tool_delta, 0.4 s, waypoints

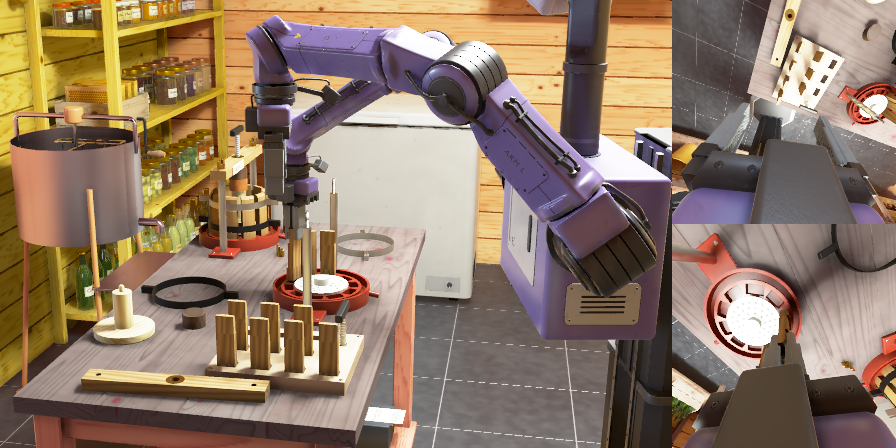R -87 577 1874, 0 100 0, -88 0 48, 10. L -95 348 1420, 0 100 0, -1 0 100, 94. Base. Camera 712, 0 28 96, 100 0 0

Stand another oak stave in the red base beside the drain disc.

R501501513500500500490 L500500500 B500500500
